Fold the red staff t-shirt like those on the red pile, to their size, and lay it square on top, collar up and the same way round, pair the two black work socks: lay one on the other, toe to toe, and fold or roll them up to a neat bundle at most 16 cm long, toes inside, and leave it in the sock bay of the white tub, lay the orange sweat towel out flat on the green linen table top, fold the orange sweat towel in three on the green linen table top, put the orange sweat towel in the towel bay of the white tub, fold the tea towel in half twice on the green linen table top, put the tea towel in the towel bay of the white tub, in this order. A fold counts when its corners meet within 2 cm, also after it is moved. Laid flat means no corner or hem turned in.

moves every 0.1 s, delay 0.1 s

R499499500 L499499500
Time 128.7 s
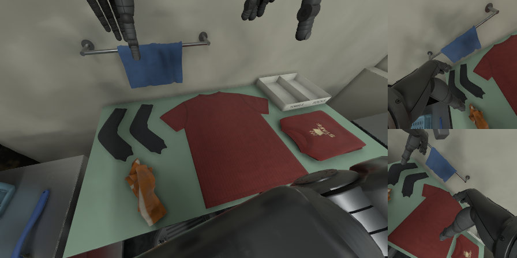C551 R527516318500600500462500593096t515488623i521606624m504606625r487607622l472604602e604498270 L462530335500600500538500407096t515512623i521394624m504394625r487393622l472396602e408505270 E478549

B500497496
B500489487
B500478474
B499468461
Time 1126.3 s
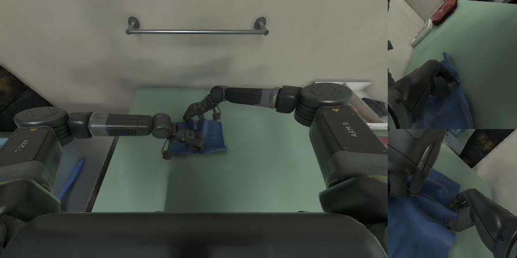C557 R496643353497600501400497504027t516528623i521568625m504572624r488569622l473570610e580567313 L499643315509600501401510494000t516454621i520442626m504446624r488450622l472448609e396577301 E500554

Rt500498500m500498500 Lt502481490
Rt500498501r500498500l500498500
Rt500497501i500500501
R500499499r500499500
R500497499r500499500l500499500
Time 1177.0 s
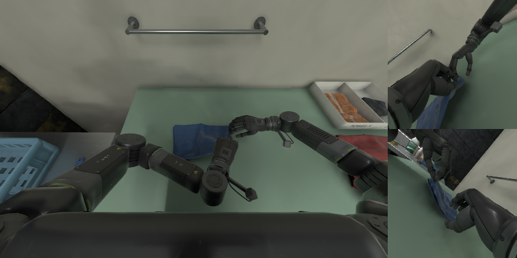C557 R545638332438579503421438503038t515520624i521574625m504574626r487574622l472576609e619590266 L532626309521585549465553423000t517454622i523442626m504448624r487449621l473447610e441607299 E500554

R495502485500500505500e500510486
R494502486500500504500e499510487
R492502488500500503500e499508489
R489501490500500502500e497509490
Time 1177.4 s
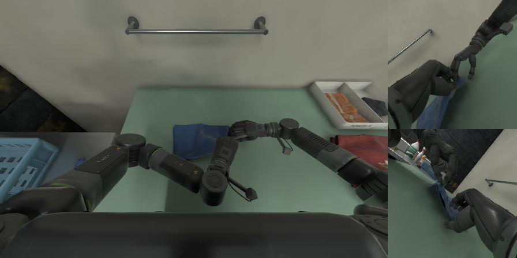C557 R544639327434575504425434503038t515520624i521574625m504574626r487574622l472576609e619593261 L532626309521585549465553423000t517454622i523442626m504448624r487449621l473447610e441607299 E500554

R486500491e496510492
R484500494
R483499497
R483499500
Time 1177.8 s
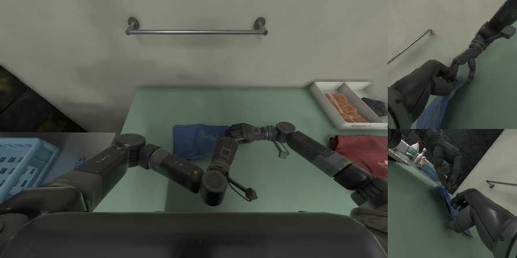C557 R539639324433574504426433503038t515520624i521574625m504574626r487574622l472576609e618597258 L532626309521585549465553423000t517454622i523442626m504448624r487449621l473447610e440607299 E500554

R485499501
R488499500
R492499500
hold
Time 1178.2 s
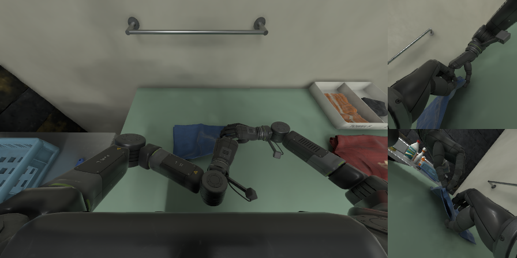C557 R534639324433574503426433503038t515520624i521574625m504574626r487574622l472576609e616598259 L532626309521585549465553423000t517454622i523442626m504448624r487449621l473447610e441607299 E500554

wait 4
R499500500
R499500501
hold
hold
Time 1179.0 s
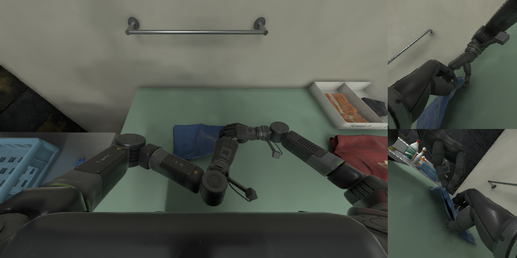C557 R533639324433574504426433503038t515521624i521574625m504574626r487574622l472576609e616599260 L532626309521585549465553423000t517454622i523442626m504448624r487449621l473447610e441607299 E500554

hold
R499499501t500498501
R499500503
R499500507500500501500
R500500510
R500500513500500502500
